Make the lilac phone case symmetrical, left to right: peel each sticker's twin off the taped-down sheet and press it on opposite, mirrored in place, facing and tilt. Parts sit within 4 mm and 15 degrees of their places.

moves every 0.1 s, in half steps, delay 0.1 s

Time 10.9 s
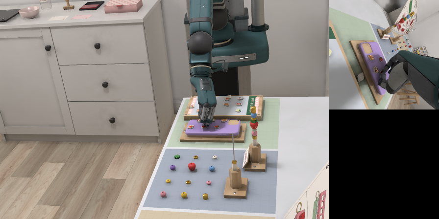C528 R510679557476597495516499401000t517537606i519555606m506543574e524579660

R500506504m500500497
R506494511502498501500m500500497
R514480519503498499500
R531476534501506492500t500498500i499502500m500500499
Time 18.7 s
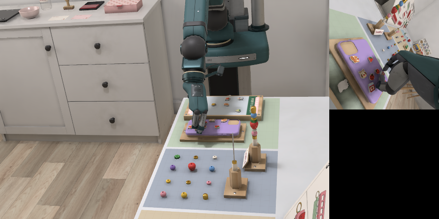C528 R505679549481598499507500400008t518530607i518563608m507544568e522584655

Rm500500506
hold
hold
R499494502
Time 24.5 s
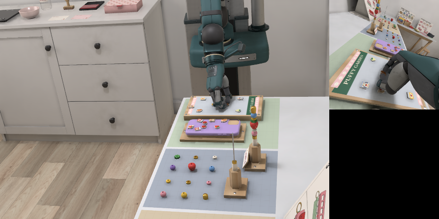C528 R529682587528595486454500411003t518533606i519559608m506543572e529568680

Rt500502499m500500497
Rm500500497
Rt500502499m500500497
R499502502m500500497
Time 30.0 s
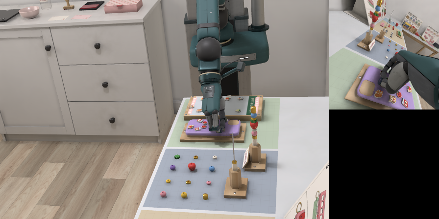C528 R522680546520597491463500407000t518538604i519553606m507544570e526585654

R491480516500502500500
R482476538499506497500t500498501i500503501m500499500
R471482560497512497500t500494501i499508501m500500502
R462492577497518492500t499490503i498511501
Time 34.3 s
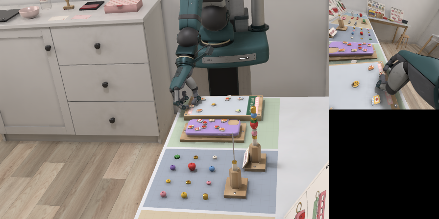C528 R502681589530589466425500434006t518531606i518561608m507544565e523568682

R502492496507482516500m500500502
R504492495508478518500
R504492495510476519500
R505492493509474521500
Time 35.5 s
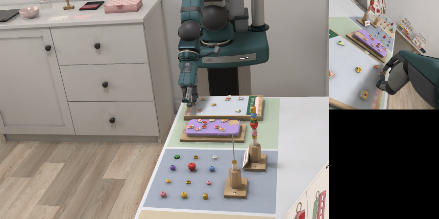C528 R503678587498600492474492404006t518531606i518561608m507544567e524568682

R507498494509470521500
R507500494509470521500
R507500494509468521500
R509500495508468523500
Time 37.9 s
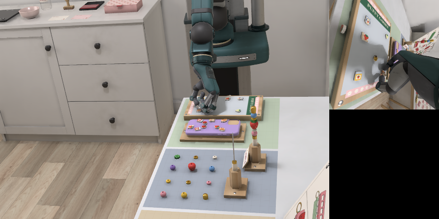C528 R507680583449585488552519417011t518528606i518564608m507544567e526570677

Rm500500505
Rm500500506
hold
R500498500
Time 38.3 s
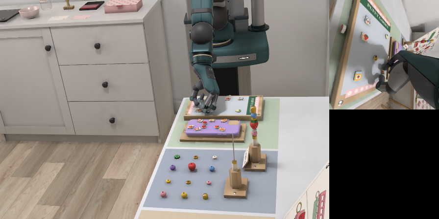C528 R507680583449585488552519417010t518529607i518565608m507544572e526570677

R500492500499504497500m500500501
R501486498498508495500
R498486499497514490500
R498490499495522485500
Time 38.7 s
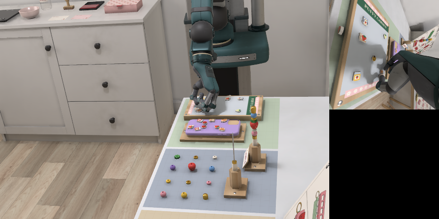C528 R507678582451586489549517415010t518529607i518565608m507544574e527569678

R496494500493528480500
R496494500493530480500
R496496500492530477500
R495496502492532477500
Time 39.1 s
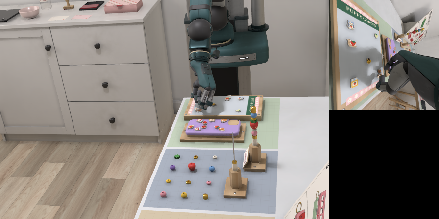C528 R507677583461592493533507406010t518529606i518565608m507544574e526569679

R495496502492532477500
R495496502491530479500
R495498502491530479500
R494498504492532477500
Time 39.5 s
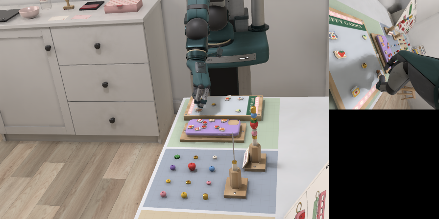C528 R506676583475597495511498401010t518529606i518565608m507544574e526568680

R494498504492532477500
R494500504490530477500
R494500504489530478500
R494500504490530477500
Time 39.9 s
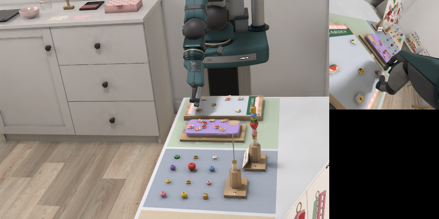C528 R506676584491599492487491401010t518529606i518565608m507544574e525568681

R494500504492530477500
R494500504490528477500
R494502504489528478500
R493502506490528477500
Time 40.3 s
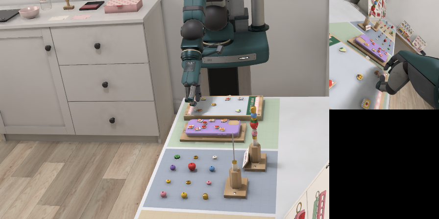C528 R505676584507599485463488408010t518529606i518565608m507544574e525568682

R491500505490528477500
R494500504490528477500
R494502504490528477500
R494502504490528477500
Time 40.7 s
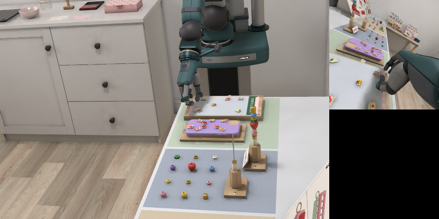C528 R505676585520595475443491419010t518529606i518565608m507544574e524567683

R493502506488528476500
R495502507488526476500
R493502506489524478500
R494502504490522481500
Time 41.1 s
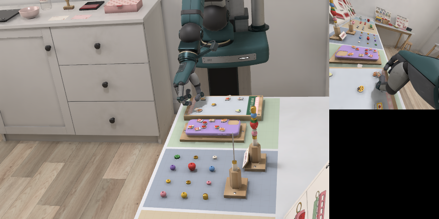C528 R504677585529589464428495430010t518529606i518565608m507544574e524567683

R494500504493518484500
R497500503496512490500
R499500502498506495500
hold
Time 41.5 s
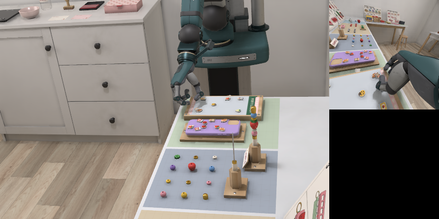C528 R504676586533584457421500439010t518529606i518565608m507544574e524567683

hold
R504506495498500499500
R509514489497500497500
R510518485497500497500
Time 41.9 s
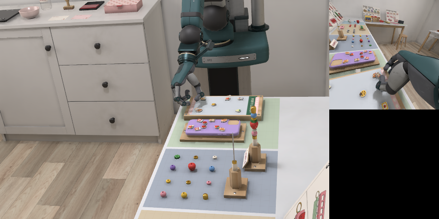C528 R504678585534583456421500439010t518529606i518565608m507544574e523568681

R509520489497500497500
R505516493
R503512497
hold
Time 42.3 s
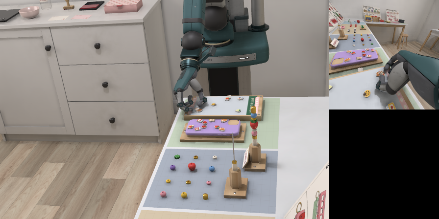C528 R506681583535582455421500439010t518529606i518565608m507544574e523570678

hold
R500500500t500505500i501495500
hold
Ri500495500
Ri500495500
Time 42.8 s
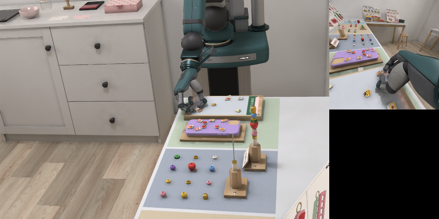C528 R506681583535582455421500439004t518533607i518561608m507544574e523570677

Rt500497499i500499499
Rt500499499i500497498m500500499
Rt500501499m500500497
Rt500503499i500497499
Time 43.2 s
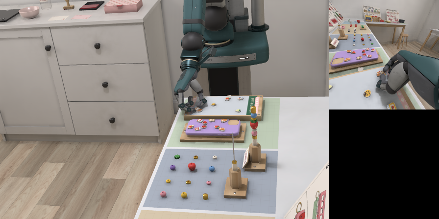C528 R506681583535582455421500439004t518532606i518559607m507544573e523570677

Rm500500497
Ri501496499m500500497
Rm500500497
R499498497m500500497
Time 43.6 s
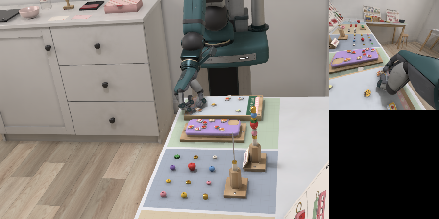C528 R506681583535582455421500439003t518533606i519559608m507544568e523570678

R500488496t500503499m500500497
R500478494499498502500
R505472483502492505500
R509476467506484511500m500501499
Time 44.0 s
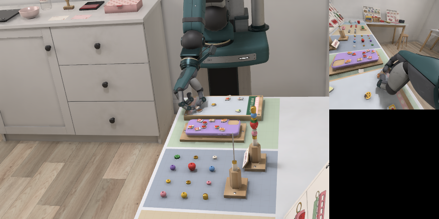C528 R506678582535582455421500438003t517533606i519558608m507544566e523569679

R509486456510478517500
R510494454512474522500
R510496454512472522500
R511496457512470522500
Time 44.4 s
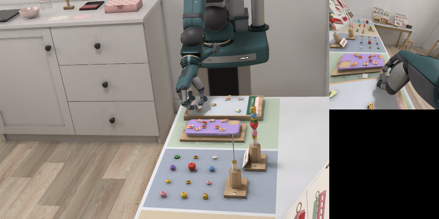C528 R508676574530590467433495426003t517533607i519558608m507545565e523571675

R510498461512470524500
R509498463512470524500
R509498463512470522500
R511498463512470522500
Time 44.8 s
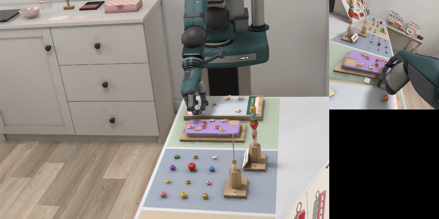C528 R509676566519596481452493413003t517533607i519558608m507545565e524574669

R511498461511470522500
R511500461511470522500
R510500459511468522500
R511498457511468522500
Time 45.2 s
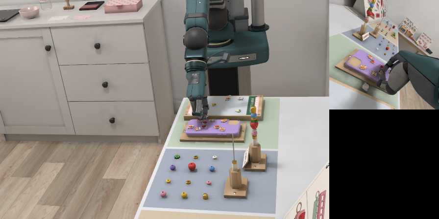C528 R511676558507600492473494404003t517533607i519558608m507545565e524578663

R513498458510470519500
R512502460508472518500
R510506465505478513500
R507508473503484510500
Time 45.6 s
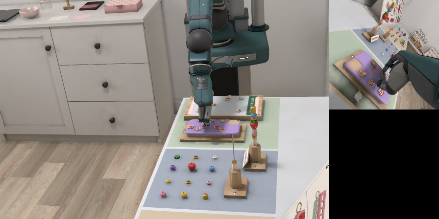C528 R512676550493600499495499400003t517533607i519558608m507545565e524583656

R504504484
R502502494
R502500501500500500500
R502500501
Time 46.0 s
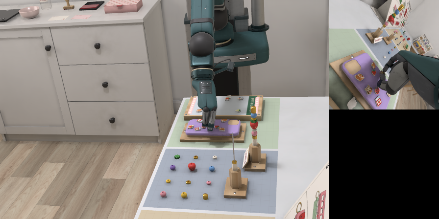C528 R513677547490600500500500400003t517533607i519558608m507545565e525584654

hold
hold
R498502499501502498500
R498504499500504496500
R498506499500506496500
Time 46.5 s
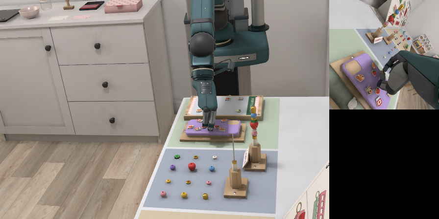C528 R513677547492600500498500400003t517533607i519558608m507545565e524585654

R498508499500506496500
R498508499
R498508499501502498500t501502499i500497498
Rt500501500i500499500
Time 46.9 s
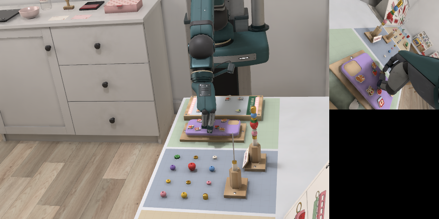C528 R513679547494600500495500400003t518533607i519558608m507545565e524585653

R500502500t500499500i500501500
Rt500496501i500504500
Rt500496500
hold
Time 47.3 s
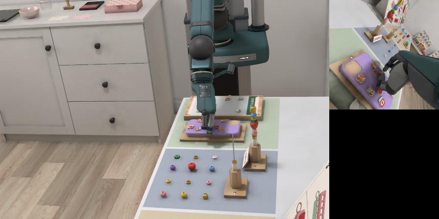C528 R513679547494600501495500400008t518530607i518561608m507545565e524585653

hold
hold
hold
hold
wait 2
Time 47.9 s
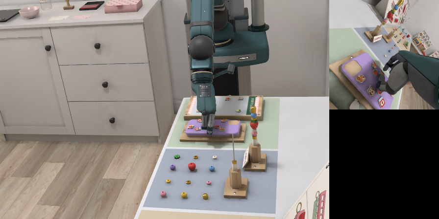C528 R513679547494600501495500400009t518529607i518562608m507545565e524585653

hold
hold
Rt499500500
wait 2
Rt500499500
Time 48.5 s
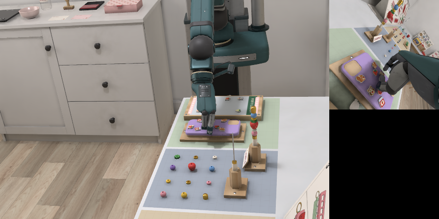C528 R513679547494600501495500400009t517529606i518562608m507545565e524585653

hold
hold
hold
hold
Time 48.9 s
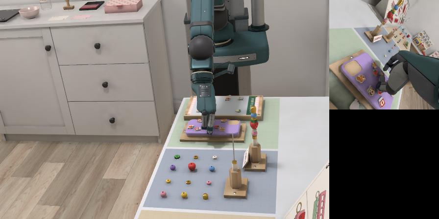C528 R513679547494600501495500400010t517528606i518562608m507545565e524585653

hold
hold
Rt501501500
hold
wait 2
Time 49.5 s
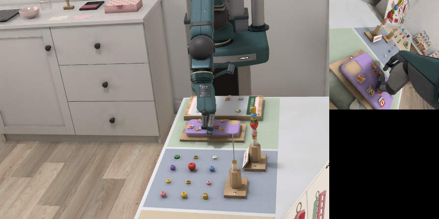C528 R513679547494600501495500400009t518529606i518562608m507545565e524585653

hold
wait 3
Rt499499500
hold
hold
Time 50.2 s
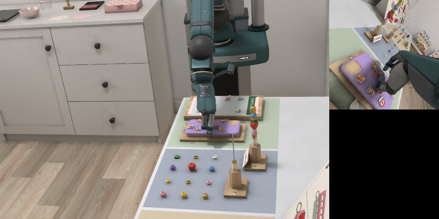C528 R513679547494600501495500400010t517529606i518562608m507545565e524585653

hold
hold
R499500497
R499500493
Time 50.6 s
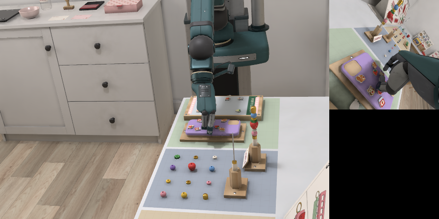C528 R513679547494600501495500400010t517529606i518562608m507545565e524586653

R498502495
R499504497
R498506499
R500506500t501501500
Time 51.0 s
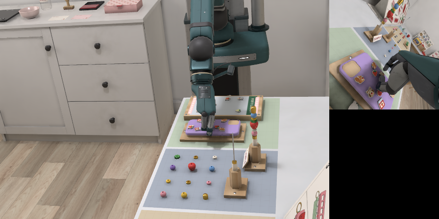C528 R513680546494600501495500400010t517529606i518562608m507545565e524586652

R500504500
hold
hold
R500500500t500498501i500502500
R501500503
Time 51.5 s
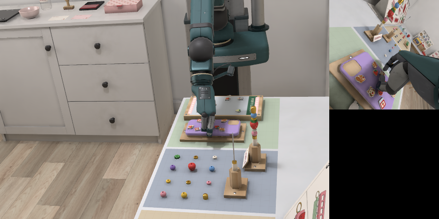C528 R513680546494600501495500400009t517529606i518562608m507545565e524586652

R501496503t500498501i500501500
R501494503t500498500
Rt501500500i499501500m500500501
R499498502t500501500m500499505
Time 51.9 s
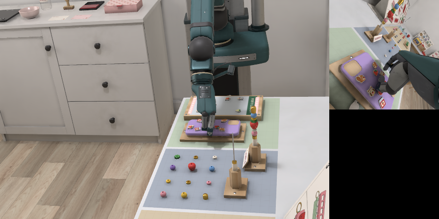C528 R513679546494600501495500400012t517527607i518564608m507545565e524586653

Rt500502500m500499507
hold
R500498500t500501499m499500504
R500494500m499500503
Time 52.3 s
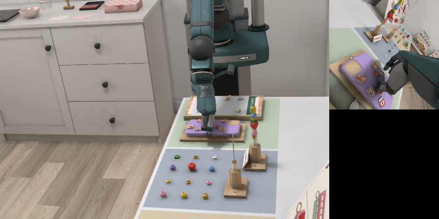C528 R513679547494600501495500400011t518529607i517565608m507544572e524586653

R502490501t500505500i501494500
R501490503500506496500
R499494502499510493500t500504500
R497498503499512493500i500495500
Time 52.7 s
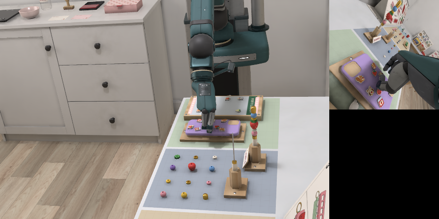C528 R513677547496600500493500400004t518533607i518560608m506543574e524585654

R498502504499510493500t500501500
R499506502500508496500t500502500
R500508500t500503500i500498499
R500512500t500503500
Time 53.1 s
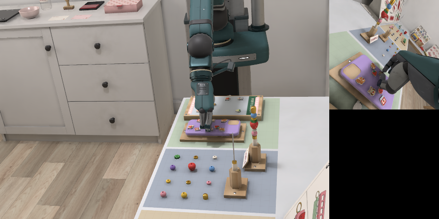C528 R513678547500600500486500401000t518535607i518557609m506543574e524585654

R500516500500500500500t500500499i500498499
R500512500t501501498i501496498m500500497
hold
Rt500501499m500500497
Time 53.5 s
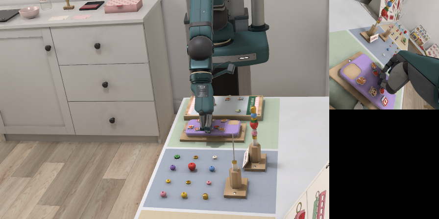C528 R513679547500600499486499401000t518537605i519554606m506543572e524585653

Rm500500497
R501504503t500501500m500500497
R501490503m500500497
R500472504503500499500
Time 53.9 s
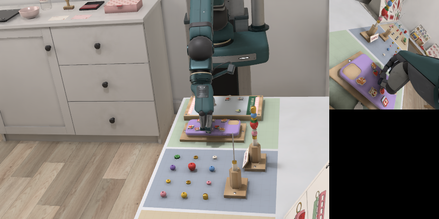C528 R513679547500600500486500401000t518538605i520553606m506543568e524585654

R499448513506500500500t500498501i499503501m501500500
R499440530512500498500t500494501i499508501m500499503
R499458560516502498500t499492503i498511502m500498504
R499482588519502497500t500493502i499509501m500499504
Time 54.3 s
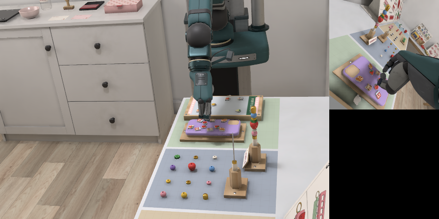C528 R513669554501600507486507401003t518533606i518560607m506542570e524580660

R496496600520504498500t500496500
R495500602521504496500m500502503
R496500594519504497500
R498500584516502498500
